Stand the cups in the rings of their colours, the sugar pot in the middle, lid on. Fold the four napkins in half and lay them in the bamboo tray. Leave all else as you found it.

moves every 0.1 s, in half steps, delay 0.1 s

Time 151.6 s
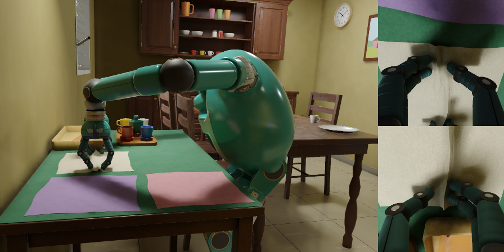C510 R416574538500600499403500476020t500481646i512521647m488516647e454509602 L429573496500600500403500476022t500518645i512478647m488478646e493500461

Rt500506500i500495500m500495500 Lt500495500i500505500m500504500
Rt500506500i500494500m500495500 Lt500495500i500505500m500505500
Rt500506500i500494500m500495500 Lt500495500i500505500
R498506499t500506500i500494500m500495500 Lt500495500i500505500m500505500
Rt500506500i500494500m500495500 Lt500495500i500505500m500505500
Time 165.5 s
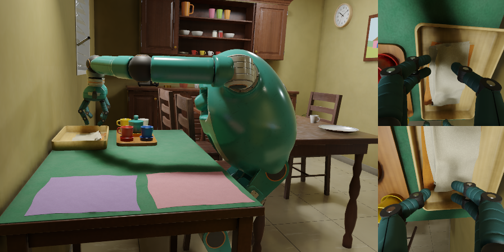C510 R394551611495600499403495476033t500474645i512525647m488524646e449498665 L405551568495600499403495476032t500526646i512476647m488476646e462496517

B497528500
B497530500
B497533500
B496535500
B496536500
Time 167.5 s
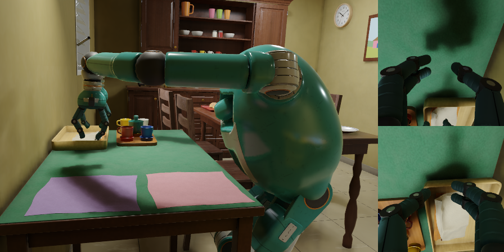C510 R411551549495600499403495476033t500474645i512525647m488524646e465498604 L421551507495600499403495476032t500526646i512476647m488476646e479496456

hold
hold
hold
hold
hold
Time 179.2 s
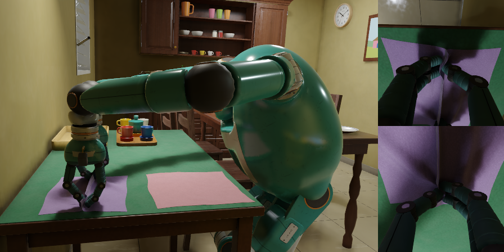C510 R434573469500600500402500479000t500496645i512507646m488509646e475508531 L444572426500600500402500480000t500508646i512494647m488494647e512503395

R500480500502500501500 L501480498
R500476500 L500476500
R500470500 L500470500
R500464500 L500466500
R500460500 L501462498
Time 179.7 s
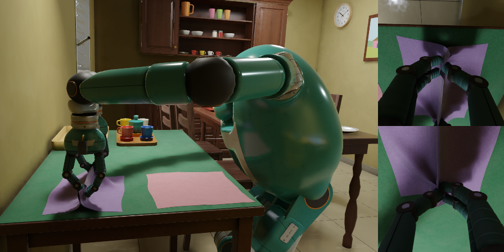C510 R434566469500600500402500479000t500496645i512507646m488509646e474505531 L444565426500600500402500480000t500508645i512494647m488494647e512501395

R500460500 L500460500
R501460503 L500460500
R499458502 L500460500
R499458502 L501460498
R500460500 L499460497
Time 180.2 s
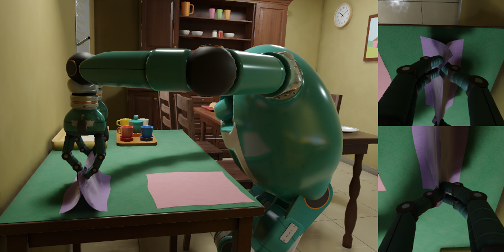C510 R434555469500600500402500479000t500496645i512507646m488509646e473500532 L444554426500600500402500480000t500508645i512495647m488494647e512496394

R500460500 L499460497
R500460500 L500460500
R500458500 L500460500
R500460500 L500460500
R500464500 L500464500
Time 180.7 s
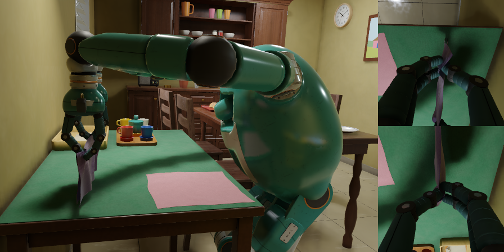C510 R434543469500600500402500479000t500496645i512507646m488509646e474493531 L444543426500600500402500480000t500508645i512495647m488494647e512492395

R500470500 L500470500
R500478500 L498478499
R500486500 L501486498
R499494502
hold
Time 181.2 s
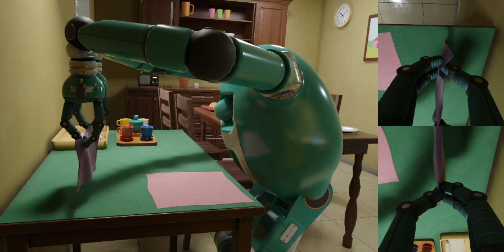C510 R434537469500600500402500479000t500496645i512507646m488509646e475489530 L444537426500600500402500480000t500508645i512495646m488494647e511489395

hold
hold
hold
hold
hold
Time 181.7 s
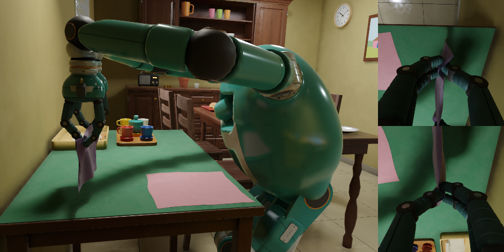C510 R434537469500600500402500479000t500496645i512507646m488509646e475489530 L444537426500600500402500480000t500508645i512495646m488494647e511489395

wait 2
B500499500
B500496500
B501492500
L499500502 B502488500
B502484500
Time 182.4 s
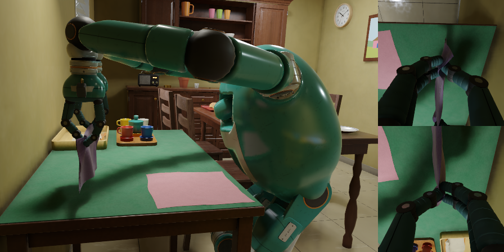C510 R433537471500600500402500479000t500496645i512507646m488509646e474489532 L444537428500600500402500480000t500508645i512495646m488494647e511489397

B502480500
B502476500
R499500502500502500500 B503473500
B503470500
B503467500
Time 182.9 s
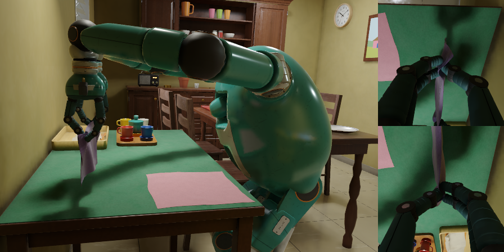C510 R430537483500600500402500480000t500496645i512507646m488509646e471489543 L440537440500600500402500480000t500508645i512495646m488494647e508489408

B504466500
B504464500
B504463500
B504462500
B504463500
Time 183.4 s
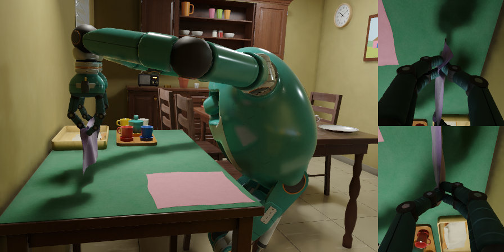C510 R425537502500600500402500480000t500496645i512507646m488509646e466489561 L435537459500600500402500480000t500508645i512495646m488494647e503489426

B504463500
B504464500
B503465500
B503467500
B503470500
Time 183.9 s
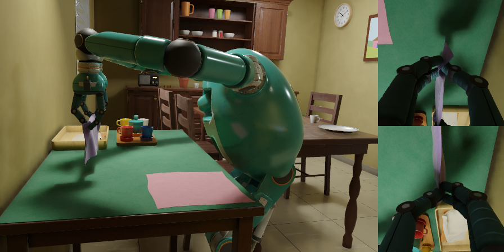C510 R419537521500600500402500480000t500496645i512507646m488509646e461489580 L430537479500600500402500480000t500508645i512495646m488494647e498489446

B503473500
B503476500
B503479500
B502483500
B501487500
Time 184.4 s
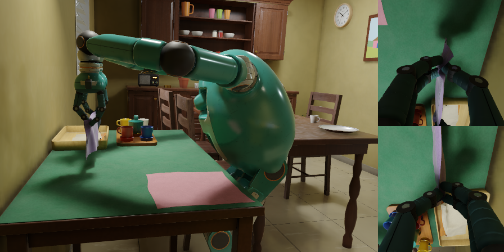C510 R416537535500600500402500480000t500496645i512507646m488509646e457489594 L426537492500600500402500480000t500508645i512495646m488494647e494489460

B501491500
hold
hold
hold
hold
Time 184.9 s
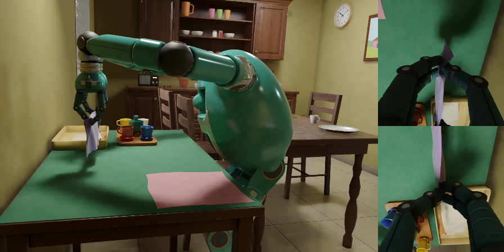C510 R415537538500600500402500480000t500496645i512507646m488509646e456489598 L425537495500600500402500480000t500508645i512495646m488494647e493489464

hold
hold
R496498505499500502500 L495498507499500502500
R491496514499498504500 L491496514499498504500
R484492528498496506500 L484492528498496506500
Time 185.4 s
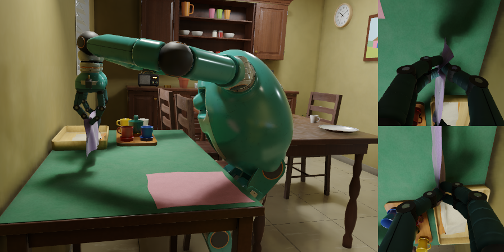C510 R415536538499600500402499480000t500496645i512507646m488509646e456489599 L425536496499600500402499480000t500508645i512495646m488494646e492489464

R476490538497496508500 L477488541499496508500
R471488547497498509500 L470488549499496510500
R466490554498498512500 L466490556498496512500
R463494557498496512500 L462494559496498511500
R461496558496498511500 L462496559496500511500
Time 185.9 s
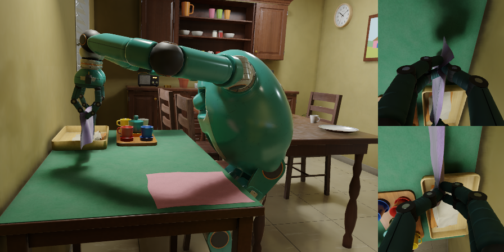C510 R407534550490599498403490477000t500496645i512507646m488509646e448490614 L417534508490600498403490476000t500508645i512495646m488495646e486489469

R459498558496500511500 L461498558498500512500
R461500556499500510500 L461500556498500512500
R461500556499500510500e490500560 L461500556498500512500
R461500558498500512500 L459500558498500512500
R460500560498500512500 L460500560498500512500
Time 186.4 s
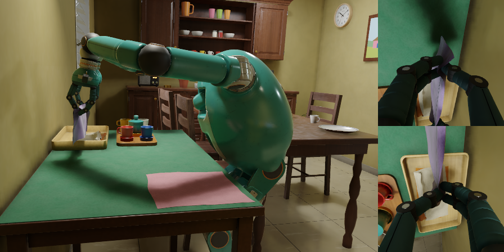C510 R396533565480598495405479477000t500496645i512506646m488509646e443492630 L406533524480598495405479477000t500508645i512496646m488495646e477489480

R461500558496500511500 L461500558496500511500
R461500558497500509500 L461500556498500512500
R459500558499500510500 L461502558498500512500
R461502558498500512500 L461500558498500512500
R461500558496500511500 L459500558496500511500
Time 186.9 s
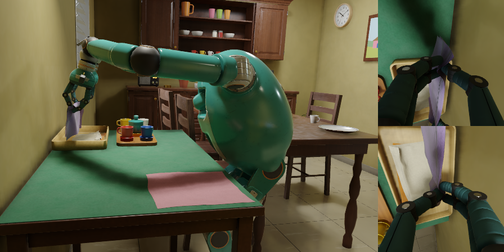C510 R385533581470595493408469477000t500496645i512506646m488509646e442494645 L395534540470595492408469477000t500508645i512496646m488495646e468490493

R461500558497500509500 L461500556496500511500
R461500558498500512500 L461500556498500512500
R461502558498500512500e507500547 L461500556498500512500
R461502556499500510500 L461500558498500512500
R462502554497500509500 L462502554498500512500
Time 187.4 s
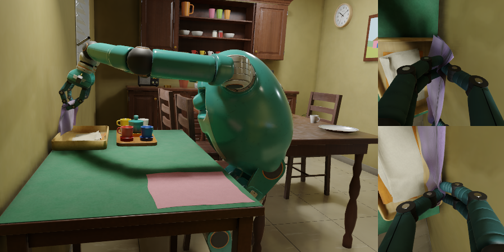C510 R375534596461591490411459478000t500496645i512506646m488509646e443495658 L385534554461592490411460478000t500508645i512496646m488495646e462490510

R465504551497500509500 L466506549498500512500
R471510541499500508500 L472510539497500509500
R479518529500500506500 L479518529
R488526517 L488526515
R494530506 L494530504
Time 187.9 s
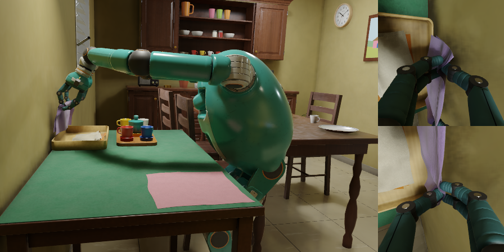C510 R365537608453588489415452479000t500496645i512506646m488509646e445497666 L376537567454588488415453479000t500508645i512496646m488495646e460491525

R498534499 L496534499
R501536498501500498500 L500536500
R504534501501500496500 L504534501501500498500
R506532502499500496500 L508530503501500496500
R509528503499500496500 L512528502502500494500
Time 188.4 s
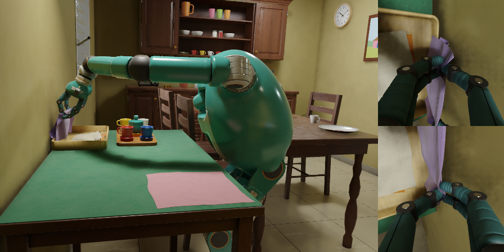C510 R365545609455588489414453479000t500496645i512506646m488509646e445502666 L376545567454588488414453479000t500508645i512496646m488495646e460496526

R516524503502500494500 L516526503503500492500
R518524504503500492500 L516524503503500492500
R518524504503500492500 L518522504503500492500
R520522505503500492500 L520522505501500492500
R521520507501500490500e502500507 L521522505501500492500
